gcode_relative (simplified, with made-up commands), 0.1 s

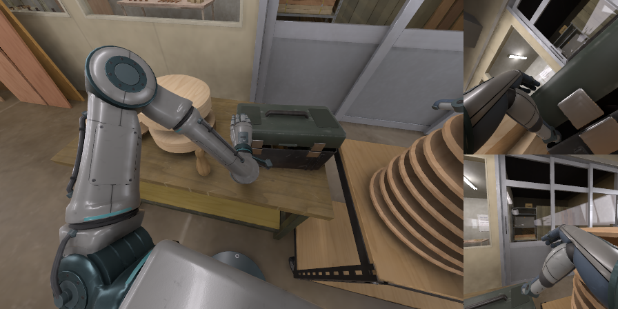R 487 -252 529, 69 52 -51, 72 -40 56, 93, tips 15 -10 122, 21 103 119, 4 105 123, -13 105 119, -28 102 98. L 572 136 212, 71 29 -64, -61 -18 -77, 93, tips 15 12 122, 21 -103 119, 4 -105 123, -13 -105 120, -28 -102 98. Camera 122 25 644, 58 21 -79, 34 -94 0

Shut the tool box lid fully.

T2 G91 G1 X-2.7 Y-0.9 Z-1.9 A-1.0 B2.9 C0.3 S93.1
T2 M100 (thumb) 0.2 -1.2 -0.6
